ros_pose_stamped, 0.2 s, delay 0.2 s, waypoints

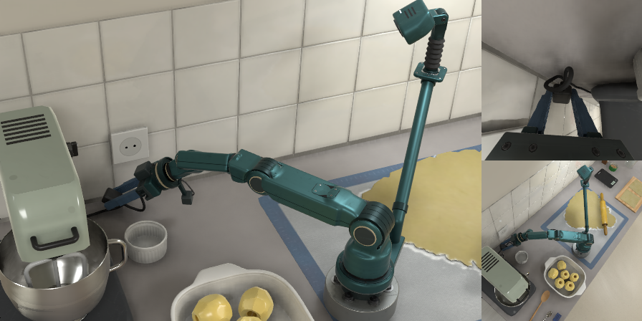R 590 -29 38, 79 18 -59, -24 97 -3, 35. Camera -202 1139 1210, 30 -73 -61, -92 -40 2
pose: {position: {x: 0.5902, y: -0.0289, z: 0.0383}, orientation: {x: -0.112, y: 0.883, z: 0.043, w: 0.453}}
gripper: {position: 0.0350}

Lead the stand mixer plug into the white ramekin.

pose: {position: {x: 0.5693, y: -0.0142, z: 0.0860}, orientation: {x: -0.244, y: 0.877, z: 0.022, w: 0.414}}
gripper: {position: 0.0117}
